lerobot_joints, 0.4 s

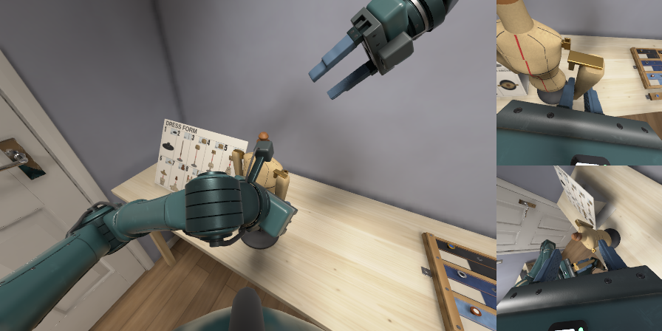R joints 144 49 -120 92 -32 66 13, 473 -153 484, 22 65 -73, 45 -73 -52, 70. L joints 60 13 -64 134 -147 97 50, 364 -70 271, 57 -51 -64, -69 -72 -4, 18. Torso joints 396. Base. Camera 116 -1 558, 80 0 -60, -1 -100 0
{"right_j1.pos": 143.7, "right_j2.pos": 48.8, "right_j3.pos": -119.9, "right_j4.pos": 91.8, "right_j5.pos": -32.1, "right_j6.pos": 66.3, "right_j7.pos": 12.6, "right_grip.pos": 63, "left_j1.pos": 60.0, "left_j2.pos": 13.2, "left_j3.pos": -64.0, "left_j4.pos": 134.1, "left_j5.pos": -146.6, "left_j6.pos": 96.5, "left_j7.pos": 49.8, "left_grip.pos": 16, "t1.pos": 396.4, "forward.pos": 0.0, "left.pos": 0.0, "turn_left.pos": 0.0}

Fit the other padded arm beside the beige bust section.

{"right_j1.pos": 144.8, "right_j2.pos": 57.8, "right_j3.pos": -117.8, "right_j4.pos": 96.6, "right_j5.pos": -38.1, "right_j6.pos": 68.0, "right_j7.pos": -3.0, "right_grip.pos": 64, "left_j1.pos": 62.1, "left_j2.pos": 8.2, "left_j3.pos": -71.0, "left_j4.pos": 123.8, "left_j5.pos": -152.4, "left_j6.pos": 93.4, "left_j7.pos": 57.8, "left_grip.pos": 10, "t1.pos": 396.1, "forward.pos": 0.1, "left.pos": 0.1, "turn_left.pos": 0.0}
